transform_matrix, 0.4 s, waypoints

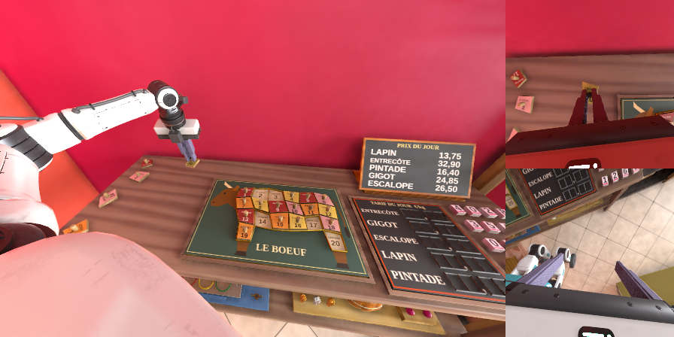R 335 -382 269, 0 0 -100, 0 -100 0, 128. L 443 568 93, 21 16 -96, 59 -80 0, 11. Base. Head 36 38. Camera 140 51 468, 64 46 -62, 59 -81 0
right matrix: 1.000 -0.002 0.000 0.335 -0.002 -1.000 -0.001 -0.382 0.000 0.001 -1.000 0.269; gripper: 0.128
left matrix: 0.776 0.594 0.213 0.443 0.572 -0.805 0.159 0.568 0.266 -0.002 -0.964 0.093; gripper: 0.011
base: 0.000 0.000 0.000
head: 0.628 0.663

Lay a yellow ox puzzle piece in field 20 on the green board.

right matrix: 1.000 -0.002 0.000 0.335 -0.002 -1.000 0.000 -0.382 0.000 0.000 -1.000 0.269
left matrix: 0.752 0.626 0.204 0.453 0.605 -0.780 0.164 0.415 0.262 0.000 -0.965 0.091; gripper: 0.001
head: 0.626 0.663
